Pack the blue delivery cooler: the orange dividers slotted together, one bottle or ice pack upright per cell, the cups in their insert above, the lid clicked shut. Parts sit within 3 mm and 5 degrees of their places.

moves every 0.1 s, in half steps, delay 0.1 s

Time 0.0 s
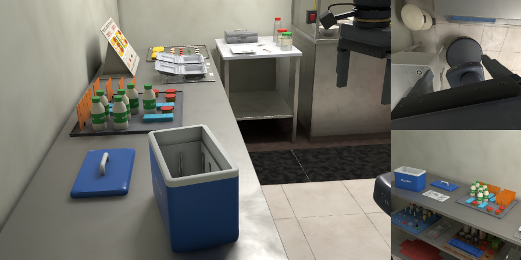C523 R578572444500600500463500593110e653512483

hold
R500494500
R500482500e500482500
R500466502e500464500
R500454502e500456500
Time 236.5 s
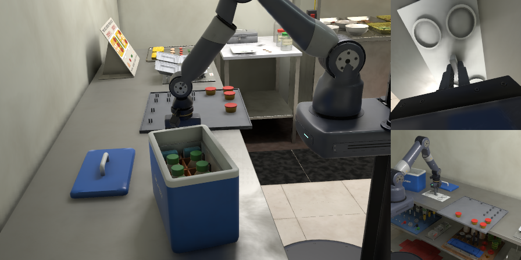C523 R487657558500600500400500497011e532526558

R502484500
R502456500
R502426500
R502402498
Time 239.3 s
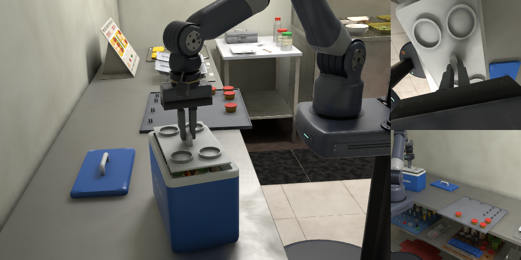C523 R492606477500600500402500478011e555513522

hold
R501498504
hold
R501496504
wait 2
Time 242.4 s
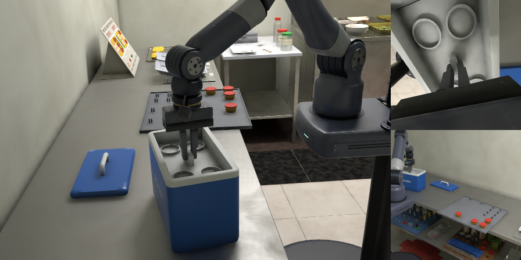C523 R492620478499600500403499477011e552517519

R502500502500500500540
R502500502500500500540
R502500502500500500540
R502498502500500500539
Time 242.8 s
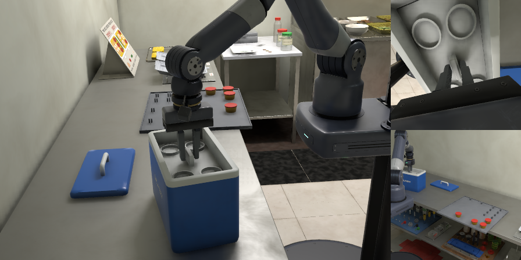C523 R492620478500600501403500477031e552518519

hold
hold
hold
hold
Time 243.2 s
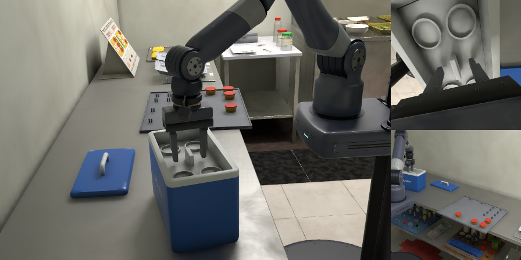C523 R492620478500600501403500477061e552518519

R502494502
R502472502
R502448502500502502500
R502442509500512502500
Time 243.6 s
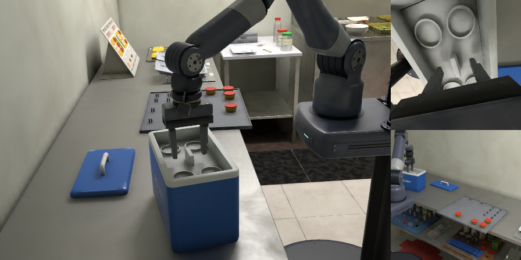C523 R492614478499600500403499477061e554516521

R506452520500524500500
R508466539500532500500
R512478558498536500500
R518490579498538500500
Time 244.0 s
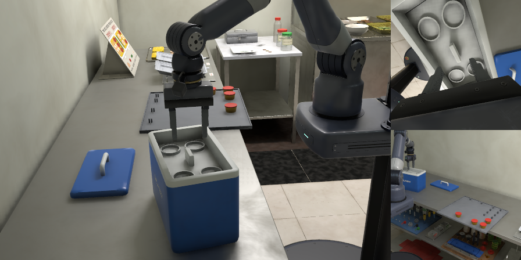C523 R493607485499600500400499499061e558510526

R520500596500538500500
R521508603500534500500
R521514605500532500500
R522516609500532498500
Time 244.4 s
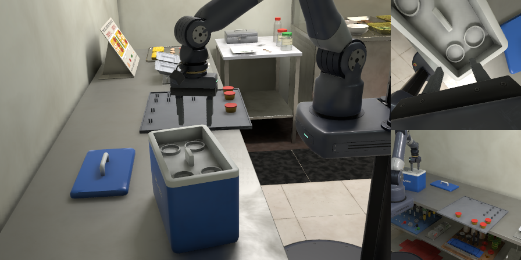C523 R498608506499600500403499525061e562503537

R522516607500530498500
R522518607500528500500
R522518607502528500500
R522518607502530500500
